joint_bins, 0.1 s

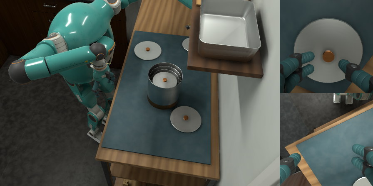R joints 125 88 -91 122 118 -90 -32, 352 -256 1112, 0 -1 -100, 0 100 -1, 82, tips 0 -50 146, 12 49 147, -12 49 147. L joints 83 84 -88 71 105 -74 -40, 485 536 914, 0 0 -100, -74 67 0, 38, tips 0 28 146, 12 -27 147, -12 -27 147. Torso joints 475. Base. Camera 905 -796 2051, -33 51 -79, 84 54 0

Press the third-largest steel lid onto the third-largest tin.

128 127 128 128 128 128 129 167 128 128 128 128 128 128 128 128 128 128 128 128 127 128 128 127 78 128 128 128 128 128 128 128 128 128 128 127 128 128
